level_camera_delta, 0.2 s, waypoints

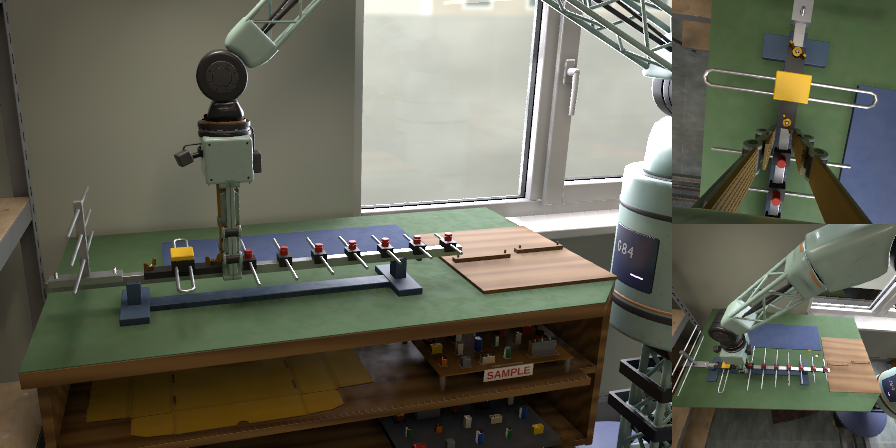R -192 419 1124, 0 100 0, -26 0 96, 34. Base. Camera 1293, 0 29 96, 100 0 0

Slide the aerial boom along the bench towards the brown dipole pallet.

R500500500500500500466 B500500500
